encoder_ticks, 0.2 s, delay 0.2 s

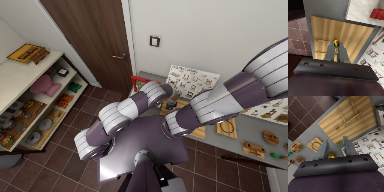R joints 86 18 -12 142 1 32 -32, 79 -461 347, 0 1 -100, 82 58 1, 46. L joints -68 56 20 68 6 33 -58, 234 -275 153, -3 -7 -100, 86 -52 1, 15. Torso joints 895. Base. Camera 2 -17 911, 45 -9 -89, -21 -98 0
3028,2254,1912,3667,2054,2412,1687,46,1276,2682,2274,2823,2117,2429,1386,15,895,0,0,2048

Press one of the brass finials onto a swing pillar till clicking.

3028,2260,1917,3670,2054,2398,1687,46,1276,2695,2269,2819,2118,2425,1384,0,939,0,0,2048
